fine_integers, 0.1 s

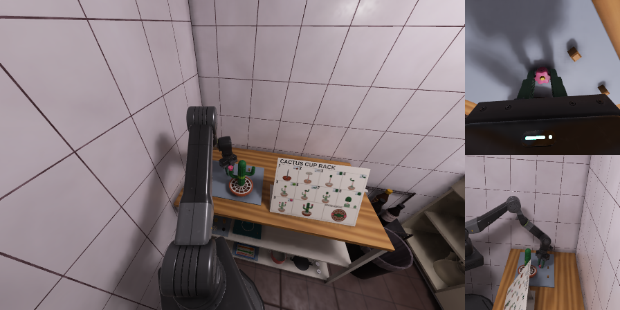R 549 -348 785, -17 -4 -99, 19 -98 0, 26. Camera -92 -40 1542, 68 -35 -65, -45 -89 0
54879,-34767,78548,30953,3026,-2665,2637

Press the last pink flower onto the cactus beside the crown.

54584,-34972,80744,30890,3436,-2977,0
